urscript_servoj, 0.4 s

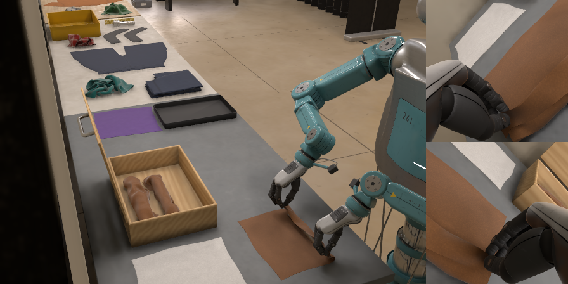R joints 55 31 -78 107 19 -80 77, 480 -102 894, 2 0 -100, 100 -3 2, 0, tips 15 42 122, 20 56 124, 4 57 124. L joints 44 33 -65 110 15 -79 64, 469 118 893, 1 0 -100, -100 4 -1, 0, tips 15 -42 123, 21 -54 125, 5 -53 123. Torso joints 373. Base. Camera 1070 892 1736, -30 -82 -48, -94 34 0
servoj([0.9628, 0.5404, -1.3649, 1.8609, 0.3243, -1.3968, 1.3457]) # right
rq_move(255) # right
set_thumb([0.015, 0.042, 0.122]) # right
set_index([0.020, 0.056, 0.124]) # right
set_middle([0.004, 0.057, 0.124]) # right
servoj([0.7659, 0.5731, -1.1389, 1.9254, 0.2696, -1.3868, 1.1187]) # left
rq_move(255) # left
set_thumb([0.015, -0.042, 0.123]) # left
set_index([0.021, -0.054, 0.125]) # left
set_middle([0.005, -0.053, 0.123]) # left
set_torso([0.373])
set_base([0.000, 0.000, 0.0000])

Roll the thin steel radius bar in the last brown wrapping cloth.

servoj([0.9861, 0.5286, -1.3886, 1.8116, 0.3347, -1.3590, 1.3510]) # right
set_thumb([0.017, 0.053, 0.118]) # right
set_index([0.020, 0.048, 0.121]) # right
set_middle([0.004, 0.055, 0.122]) # right
servoj([0.7842, 0.5664, -1.1543, 1.8801, 0.2763, -1.3511, 1.1193]) # left
set_thumb([0.017, -0.054, 0.118]) # left
set_index([0.020, -0.044, 0.120]) # left
set_middle([0.005, -0.052, 0.122]) # left
set_base([0.000, 0.000, 0.0002])
